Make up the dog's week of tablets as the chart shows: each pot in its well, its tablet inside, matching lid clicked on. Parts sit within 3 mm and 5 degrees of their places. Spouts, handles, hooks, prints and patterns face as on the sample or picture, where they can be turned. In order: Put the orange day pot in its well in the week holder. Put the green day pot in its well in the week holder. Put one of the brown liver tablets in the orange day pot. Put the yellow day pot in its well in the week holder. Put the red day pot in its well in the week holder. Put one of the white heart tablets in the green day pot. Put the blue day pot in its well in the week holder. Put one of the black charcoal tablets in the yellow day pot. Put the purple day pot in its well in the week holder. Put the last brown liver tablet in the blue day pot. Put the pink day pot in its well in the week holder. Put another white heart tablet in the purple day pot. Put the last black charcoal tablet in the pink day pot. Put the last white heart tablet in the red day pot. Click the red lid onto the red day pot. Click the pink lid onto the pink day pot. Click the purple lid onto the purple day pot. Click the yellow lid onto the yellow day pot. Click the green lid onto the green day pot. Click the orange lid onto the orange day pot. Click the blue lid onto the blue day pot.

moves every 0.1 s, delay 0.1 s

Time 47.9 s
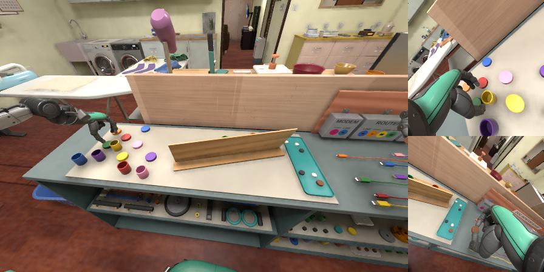C542 R597552295499600500523500597007t517531607i518561608m506544566r490542559l479541553e625553210 L398594355500600500479500402047t515484624i524422626m507422625r490460566l479461560e374535251 E512534

hold
R500495498m500501498r500501499 L501501498
R500487499 L503508497
R499480501500499500500 L504514497
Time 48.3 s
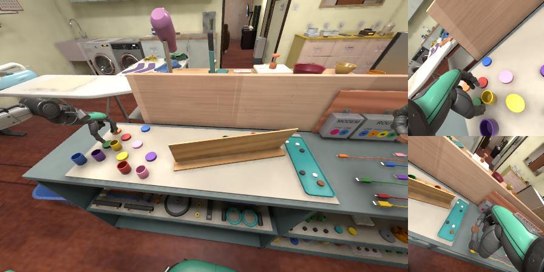C543 R596551295500600500522500598007t518531606i518561609m506544565r490542558l478541552e625553212 L398594355500600500479500402047t515484624i524422626m507422625r490460566l479461560e374535250 E512534

R498476502e505464496 L503514498
R499475502m500500499r500500499l500501499e504466496 L502512498
R500474501t500503498i501494497e501484511 L502512498
R499474502501501501500t499504498r500500498 L502512498t500497500i499503500m500502500
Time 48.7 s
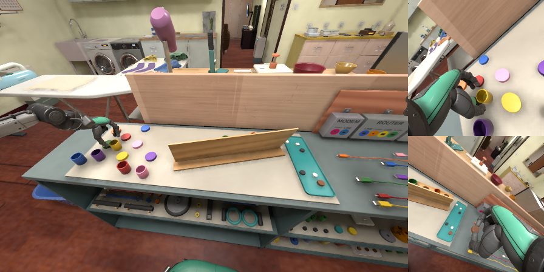C543 R596542296500600500521500598007t518531606i518561609m506545564r490543558l478541552e627540211 L399599354500600500479500402047t515484624i524422626m507422625r490460566l479461560e374535250 E512534

R493471512i501493497 L502511500t500495500i499506500m500505500
R485467523r500501499e490499563 L500510500t500495500
R475474534t500505497e487487559 L499507501t500495500i500506500m500505500
R469487542e486479546 L499504500t500496500i500506500m500505500
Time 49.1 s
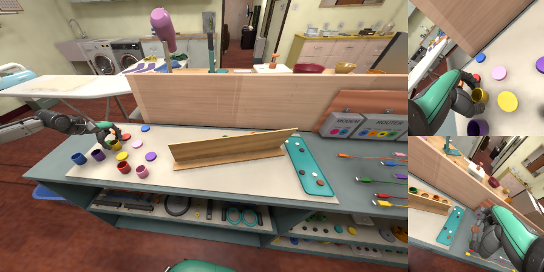C543 R593530300499600500521500598007t517531607i518561609m506545563r490543556l478542551e625541228 L400604354500600500479500402039t515481624i523427626m507426625r490460566l479461560e374536251 E512534

R467497546e486479537 Lt500496500i500506500m500505500
R467500547e485477532 Lt500501500i500501500m500505500
R467501547e481481534 Lt500496499i500502499m500501500
R467501548501499500500e475487539 Lt501490498i500504499m500502499r500500498l500500498
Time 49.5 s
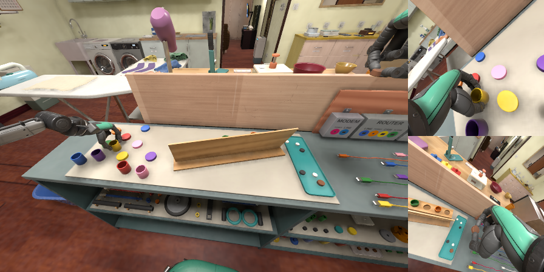C543 R580527318500600499521501598007t517531606i518561609m506545563r490543556l478542551e619533245 L400605354500600500479500402034t515479625i524431626m507431625r490460566l479461560e374536251 E512534

R467502548e471493540 Lm500501499r500500497l501500497
R467501548e469493537 Lt501490498i499505499m499503499
R467503548e467492534 Lr500500497l501499497
R467507547 Lm500504499r500500497
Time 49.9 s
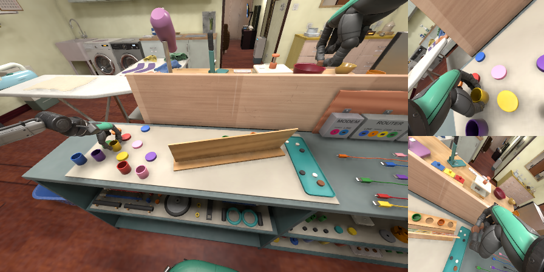C543 R567528337500600499521501598007t517531606i518562609m506545563r490543556l478542551e608528261 L400605354500600500479500402032t515478624i524431626m507430625r490460563l479461557e374536251 E512534

R471518542 Ll500500498
R476533535501500501500 Li500506499r500500497l500500498
R486547522 Ll500500498
R493555511 Lt500490499m500504499r500499497l500499498
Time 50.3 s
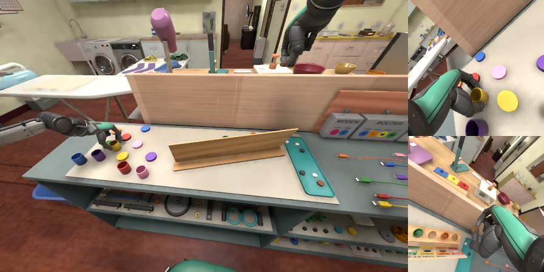C543 R556534354501600499521501598007t517531606i518562609m506545563r490543556l478542551e596528272 L400605354500600500479500402032t515478624i524431626m507430625r490460560l479460554e375536251 E512534

R499558504 Lt500490498l500499498
R500559501 Lr500499498
R500558500 Lt501489498m500505498r500499498l500499498
R500558500 Li499506498
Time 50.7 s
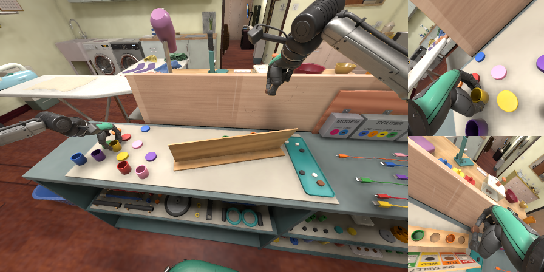C543 R554557357500600500521500598007t517531606i518562609m506545563r490543556l478542551e598540271 L400605354500600500479500402032t515478624i524432626m507430625r490459557l478459552e374536251 E512534

R500558500 Lr499499499
R500557500
R500553500
R500548500e502517494 Lt502488498r500499500
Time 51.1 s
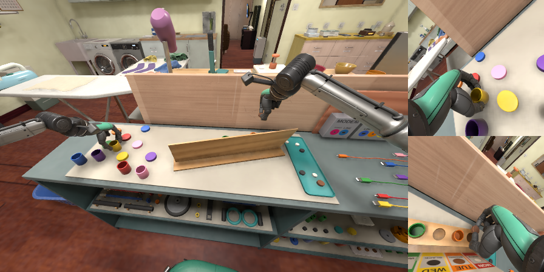C543 R553581357500600500521500598007t517531606i518562609m506545563r490543556l478542551e600551267 L400605354500600500479500402032t515478624i524432625m507431625r490458556l478458551e374536251 E512534

R500536500
R501524500 Li499506499
R500511500
hold
